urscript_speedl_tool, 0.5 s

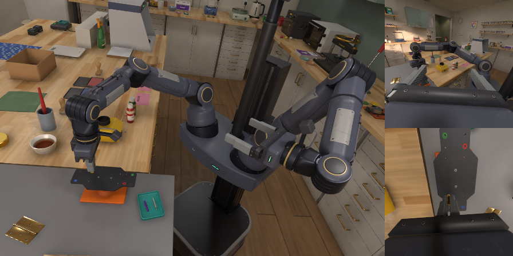R -246 612 565, 0 100 0, 7 0 -100, 5. L 185 361 512, -74 7 67, 67 3 74, 110. Camera 702, 8 59 81, 99 -14 0

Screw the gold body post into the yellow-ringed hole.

speedl(in_tool([0.000, -0.002, 0.000, -0.01, 0.00, 2.23]), a=5) # right
rq_move(255) # right
speedl(in_tool([0.000, 0.000, 0.000, 0.00, 0.00, 0.00]), a=5) # left
rq_move(0) # left
